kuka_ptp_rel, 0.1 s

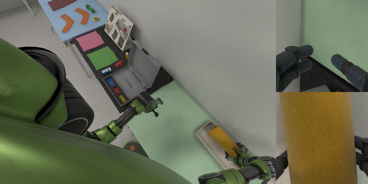R joints 49 8 74 10 -96 -30, 435 -497 86, 58 4 -81, 75 -42 51, 72, tips 0 -45 145, 12 45 147, -12 43 147. L joints -18 -15 110 4 -88 -10, 452 64 179, 64 -38 -67, -61 28 -74, 26, tips 0 22 146, 12 -21 146, -12 -21 146. Torso joints 818. Base. Camera 89 29 1005, 41 22 -88, 48 -88 0

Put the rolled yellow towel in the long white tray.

R: PTP_REL {A1 -0.06, A2 0.29, A3 -1.34, A4 -0.31, A5 0.37, A6 0.05}
R: GRIP(56.7)
L: GRIP(25.9)
